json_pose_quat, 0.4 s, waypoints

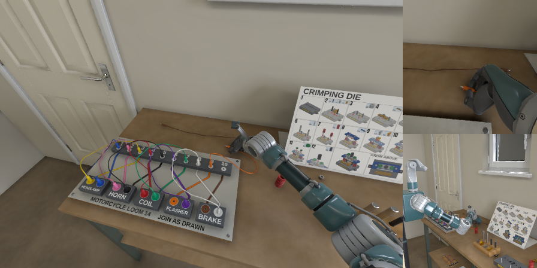R 662 19 850, 4 54 -84, 97 -23 -10, 0, tips 17 35 106, 19 54 109, 7 43 69, -10 40 62, -21 40 56. Base. Camera 134 17 1430, 70 18 -69, 24 -97 0
{"arm": {"position": [0.662, 0.019, 0.850], "rotation": [0.211, -0.760, -0.584, -0.191], "gripper": 0.000, "thumb": [0.017, 0.035, 0.106], "index": [0.019, 0.054, 0.109], "middle": [0.007, 0.043, 0.069], "ring": [-0.010, 0.040, 0.062], "little": [-0.021, 0.040, 0.056]}, "base": [0.000, 0.000, 0.000]}

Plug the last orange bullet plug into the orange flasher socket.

{"arm": {"position": [0.662, 0.019, 0.878], "rotation": [0.209, -0.760, -0.584, -0.193], "thumb": [0.018, 0.042, 0.103], "index": [0.020, 0.048, 0.105], "middle": [0.007, 0.043, 0.064], "ring": [-0.010, 0.040, 0.058], "little": [-0.021, 0.041, 0.053]}}
